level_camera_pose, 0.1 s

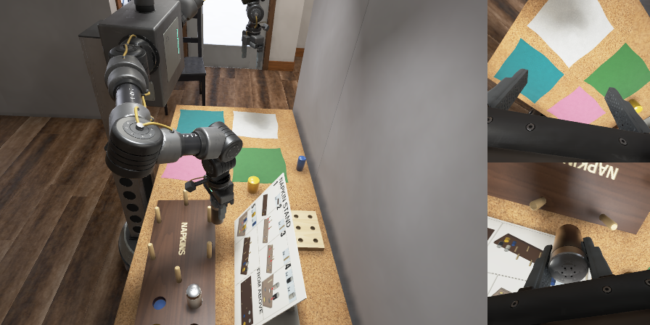R -36 754 640, 0 100 0, -53 0 85, 41. L 69 553 1387, 0 100 0, 53 0 -85, 110. Base. Camera 934, 4 65 76, 100 -6 0
R491688410500600500447500585041 L517638597500600500553500415110 B500500500

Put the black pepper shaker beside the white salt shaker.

R490688400500600500442500582031
